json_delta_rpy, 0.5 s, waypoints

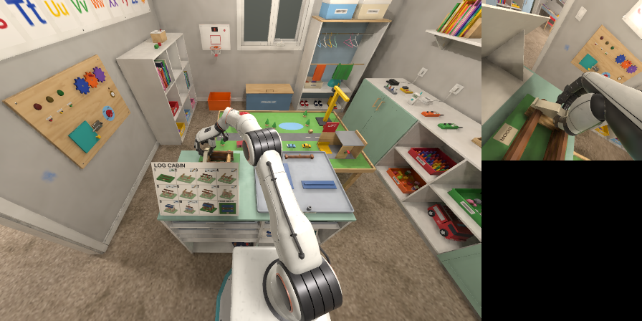R 719 372 136, -1 11 -99, 2 99 11, 17, tips 21 48 177, 34 86 178, 9 86 178, -14 61 80, -31 59 72. Base. Head 0 48. Camera 22 158 842, 67 0 -74, 0 -100 0

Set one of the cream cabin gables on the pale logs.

{"arm": {"position": {"x": 0.3, "y": 3.4, "z": -3.5}, "rotation": {"roll": -6.8, "pitch": 0.3, "yaw": 0.1}, "grip": 0.02, "thumb": {"thumb_x": 0.5, "thumb_y": 16.8, "thumb_z": -5.0}, "index": {"index_x": -1.7, "index_y": -7.5, "index_z": -1.9}, "middle": {"middle_x": -0.6, "middle_y": -8.7, "middle_z": -3.5}, "ring": {"ring_x": -0.2, "ring_y": 0.4, "ring_z": -0.4}, "little": {"little_x": 0.8, "little_y": -0.5, "little_z": 0.5}}, "base": {"forward": -0.1, "left": 0.0, "turn_left": 0.0}, "head": {"pan": -0.1, "tilt": 0.0}}
